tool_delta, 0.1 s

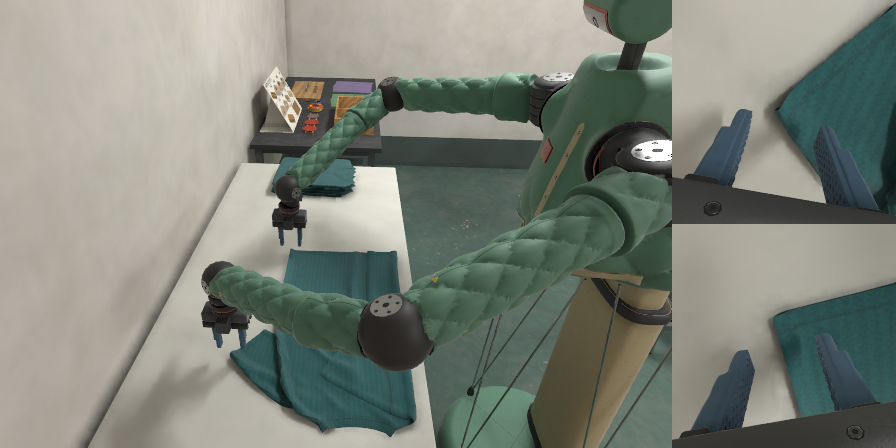R -146 881 1269, 0 100 0, 100 0 -6, 50. L -260 877 807, 0 100 0, 100 0 -6, 50. Base. Camera 936, 1 54 84, 100 -1 0

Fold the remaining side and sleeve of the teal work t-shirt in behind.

R500500501 L500500502 B500500500
